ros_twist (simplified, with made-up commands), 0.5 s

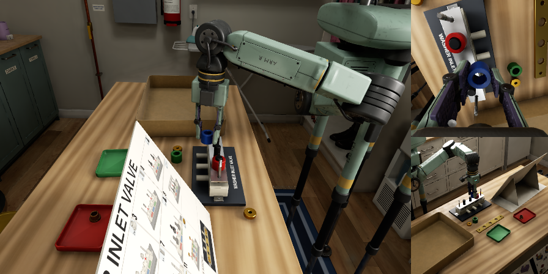R 604 232 1022, 1 1 -100, 97 -24 1, 33. Base. Camera 638 844 1383, -4 -85 -52, -100 2 4

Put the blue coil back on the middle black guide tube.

twist: {linear: {x: -0.045, y: -0.002, z: -0.018}, angular: {x: 0.00, y: 0.01, z: 0.38}}
gripper: {position: 0.028}
cmd_vel: {linear: {x: 0.000, y: 0.000}, angular: {z: 0.000}}
